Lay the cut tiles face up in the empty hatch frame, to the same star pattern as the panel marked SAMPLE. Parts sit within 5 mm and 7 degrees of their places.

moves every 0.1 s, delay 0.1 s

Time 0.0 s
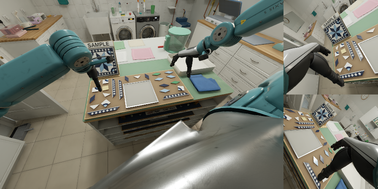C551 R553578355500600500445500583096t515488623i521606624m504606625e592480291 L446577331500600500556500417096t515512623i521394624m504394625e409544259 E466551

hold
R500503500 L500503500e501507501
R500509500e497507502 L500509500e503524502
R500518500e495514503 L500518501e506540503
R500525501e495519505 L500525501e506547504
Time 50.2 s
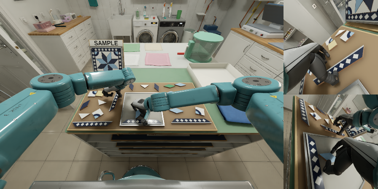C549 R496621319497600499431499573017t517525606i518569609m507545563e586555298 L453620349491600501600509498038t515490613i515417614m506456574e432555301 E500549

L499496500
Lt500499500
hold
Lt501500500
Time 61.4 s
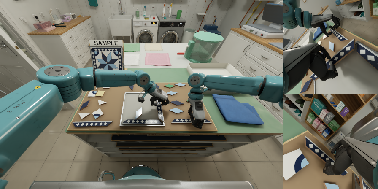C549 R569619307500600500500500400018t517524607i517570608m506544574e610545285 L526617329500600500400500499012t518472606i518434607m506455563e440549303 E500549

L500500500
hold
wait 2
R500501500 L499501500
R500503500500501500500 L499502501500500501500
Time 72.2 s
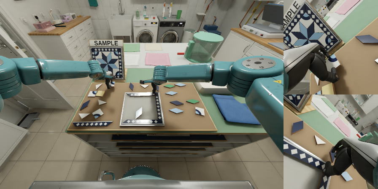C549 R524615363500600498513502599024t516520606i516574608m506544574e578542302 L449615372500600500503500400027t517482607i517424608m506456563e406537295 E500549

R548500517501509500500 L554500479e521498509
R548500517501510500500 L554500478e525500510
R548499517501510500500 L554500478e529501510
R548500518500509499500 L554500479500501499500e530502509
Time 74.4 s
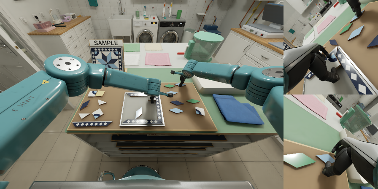C549 R574619381500600500546500589024t516520606i516574608m506544574e593546296 L517617345502600500500500400027t517482607i517424608m506456563e449542303 E500549

R500505500 L499502499499500501500
R499505500 L500504500
R500505500 L500505500
R500505500 L500504500e498509499
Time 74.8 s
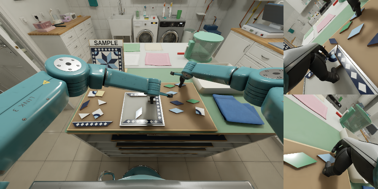C549 R574621381500600500546500589024t516520606i516574608m506544574e592547296 L516618345501600499500499400027t517482607i517424608m506456563e450542303 E500549

R500505500 L501504500e498512499
R499504500 L501504501e499510499
hold
R500500500
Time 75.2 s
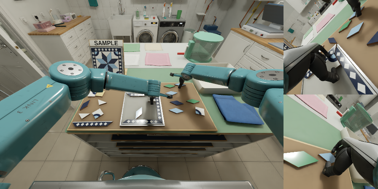C549 R574623381500600500547500588024t516520606i516574608m506544574e591548297 L517620345501600499500499400027t517482607i517424608m506456563e449546303 E500549

hold
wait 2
Rt501505500i501495500 Lt500493498i501507498
Rt501510500i501490500 Lt500499500i500501500
Rt500504500i500499499 Lt500501500i500499500
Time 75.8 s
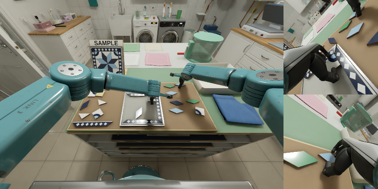C549 R574623381500600500547500589023t516521606i517573608m506544574e591548297 L517620345501600499500499400027t517482607i517424608m506456563e449547303 E500549

Rt500503499i500497499m500500499 Lt500502500i500498500
Rt500507497i501494496m500500497 Li500497500m500500501
Rt501509497i502490496 Lt500502500m500501504
Rm500500497
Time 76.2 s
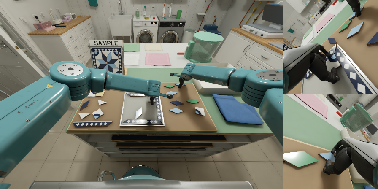C549 R574623381500600500547500588017t517525606i517570607m506544573e591548297 L517620345501600499500499400029t516483607i517423608m506456563e449547303 E500549

Rt501510496i502489496m500500497
Rm500500497 L500498500i499500500
R500500500t501511496m500500497 L500491500
R500497500m500500497 L498486500500501500500m500500501
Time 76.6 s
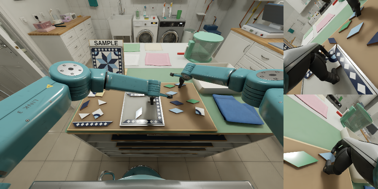C549 R574623381500600500547500588017t517525606i517570607m506544569e591548297 L517620345501600499500499400030t517484607i517422608m506457567e449546303 E500549

R500491500 L493486499m500500504
R498486499500499500500m500500497 L484490499500502500500t499500500m500500506
R494484497500497500500 L473495498500504500500
R487485492500493500500 L461499497500505500500m500500503e460491500
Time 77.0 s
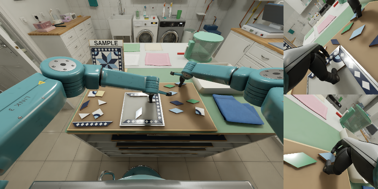C549 R574620381500600500546500589016t517525607i517569607m506544566e592547296 L514615345501600499498499400030t516484607i516422608m506457570e445543303 E500549

R477487486500487500500m500501498 L452501496500506500500m500500502e452490497
R468491480500483500500e511488495 L448500495500507501500
R460495476500479501500e509490496 L446500495499507501500
R456498474499477501500 L446500496499507500500
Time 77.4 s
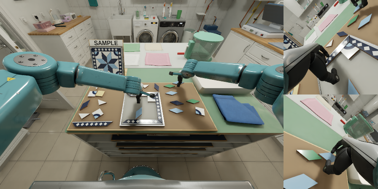C549 R565615376500600501531499595017t517525607i517569607m506545563e597542294 L495614343501600500490500401030t516484607i516422608m506457574e426539302 E500549

R455500473499476501500 L446501496500507500500
R455500473499476501500 L446500496500507500500
R455500473500476501500e498497501 L446500495500507501500e453492473
R455500473500475501500e495496503 L446501495500507501500e458491471
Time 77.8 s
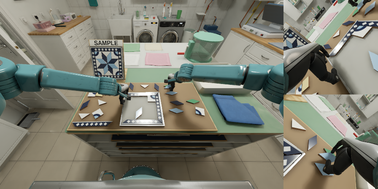C549 R547614364499600500497500600017t517525607i517569607m506545563e599541293 L473614341501600500480500402030t516484607i516422608m506457574e404537294 E500549

R455500473499475501500e492497504 L446503495500507500500e460494469
R455501473499476501500e490499506 L448505496499507500500e465497468
R454500473499476501500e487498507 L452508496500506500500e472500471
R456501474499477500500e485498507 L459509497500505500500e477505474
